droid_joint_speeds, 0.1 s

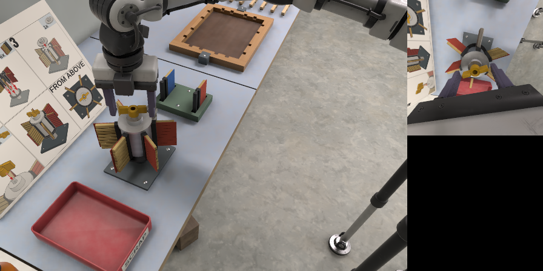R joints -1 97 -88 71 -85 94 131, 739 374 176, 1 0 -100, -85 -53 -1, 68. Torso joints 625. Camera 373 729 654, 32 -59 -74, -85 -52 4

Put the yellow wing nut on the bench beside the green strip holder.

[0.00, 0.00, 0.00, 0.00, 0.00, 0.00, 0.00, 0.38, 0.000]
